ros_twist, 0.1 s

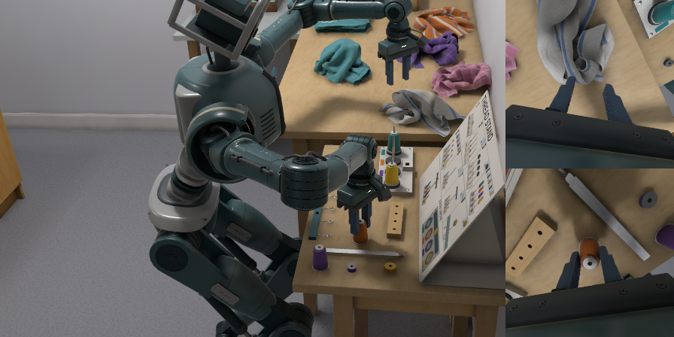R 342 -207 43, 0 0 -100, -66 -75 0, 30. L 479 360 159, 1 1 -100, -84 -54 -1, 46. Base. Camera 290 -1539 1021, -12 85 -52, 99 8 -9

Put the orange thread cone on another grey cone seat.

right_twist: {linear: {x: 0.002, y: 0.002, z: 0.040}, angular: {x: 0.00, y: 0.00, z: 0.00}}
right_gripper: {position: 0.022}
left_twist: {linear: {x: 0.000, y: 0.000, z: 0.000}, angular: {x: 0.00, y: 0.00, z: 0.00}}
left_gripper: {position: 0.046}
cmd_vel: {linear: {x: 0.000, y: 0.000}, angular: {z: 0.00}}
